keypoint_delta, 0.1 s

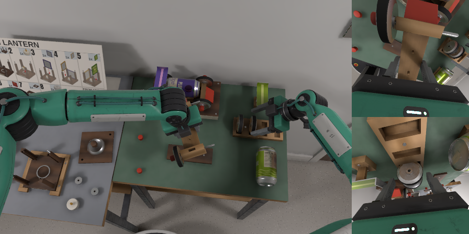R 235 985 432, -64 77 7, -12 -1 -99, 78. L -1 892 362, 18 98 5, 95 -19 25, 51. Camera 1046, -4 91 42, 100 4 0

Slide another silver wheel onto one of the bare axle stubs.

R496517499499500501499500501 L500499500491502497509499502
